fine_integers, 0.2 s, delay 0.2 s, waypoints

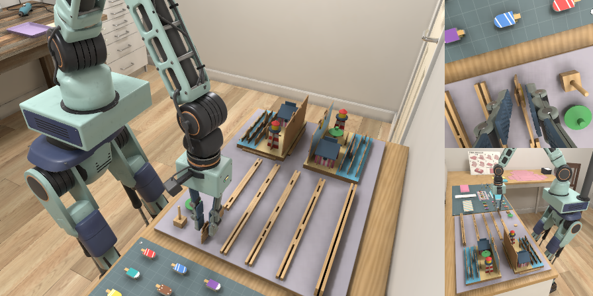R 449 -119 63, 0 0 -100, -100 0 0, 23. Base. Camera 718 -564 662, -37 71 -60, 88 47 1
44865,-11866,6288,-22211,22145,-16,2294,0,0,0

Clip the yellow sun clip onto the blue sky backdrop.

44964,-11894,6019,-22207,22122,-189,2293,-5,-5,0
